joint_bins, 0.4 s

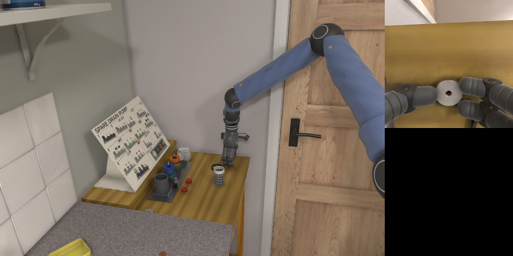R joints 8 123 -53 96 -44 28 30, 355 -951 8, 1 0 -100, 50 87 0, 24, tips 0 -25 159, 15 21 161, -15 22 160. Torso joints 589. Base. Camera 701 365 795, -11 -91 -40, -99 14 -4

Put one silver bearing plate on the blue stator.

128 132 132 128 125 132 128 15 128 130 126 128 126 127 128 126 127 128 128 128 128
